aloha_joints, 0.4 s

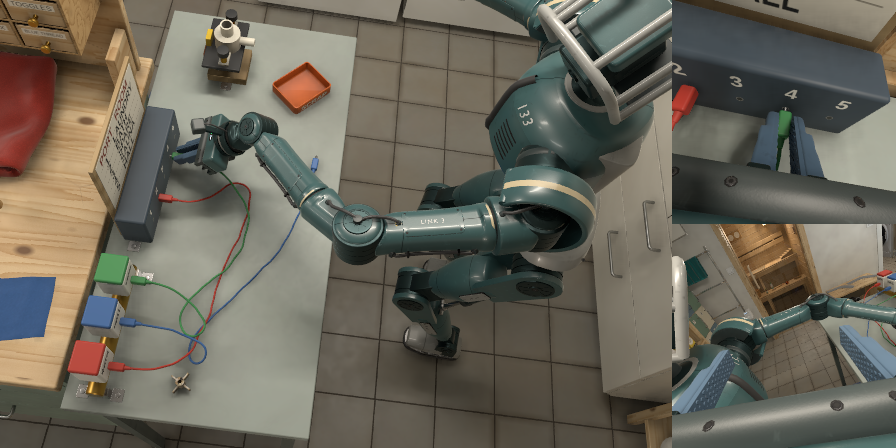R joints 65 31 -9 119 -58 79 5, 302 -81 1305, -14 98 -17, 98 11 -17, 110. L joints 83 26 -95 64 -140 53 70, 737 218 936, 76 17 -63, 21 -98 -1, 13. Torso joints 379. Base. Camera 320 807 2098, 5 -43 -90, -95 -31 9
[1.449, 0.458, -1.654, 1.110, -2.450, 0.931, 1.226, 0.12, 1.132, 0.535, -0.150, 2.084, -1.013, 1.378, 0.079, 1.00, 0.379, 0.000, 0.000, 0.000]

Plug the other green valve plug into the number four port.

[1.443, 0.415, -1.647, 1.002, -2.427, 0.883, 1.175, 0.00, 1.130, 0.533, -0.154, 2.075, -1.015, 1.381, 0.072, 1.00, 0.379, 0.000, 0.000, 0.000]
